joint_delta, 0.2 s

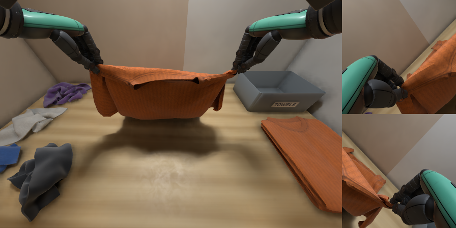R joints 77 63 -29 132 71 -88 39, 468 -181 304, 25 8 -96, 92 30 27, 0, tips 14 44 123, 23 53 126, 5 41 123, -12 47 122, -28 49 109. L joints 65 52 -13 132 65 -98 32, 468 199 306, 26 -8 -96, -92 29 -27, 0, tips 17 -43 125, 22 -57 127, 4 -46 125, -12 -47 121, -28 -49 109. Torso joints 188. Base. Head 0 34. Camera 173 0 434, 70 0 -72, 0 -100 0

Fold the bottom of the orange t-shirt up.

R517491505496506484499501t508538475i494471485m501493496r500500500l500500500 L523497497497509488504500t505457472i497529486m502511493r500499500l500499500 T493
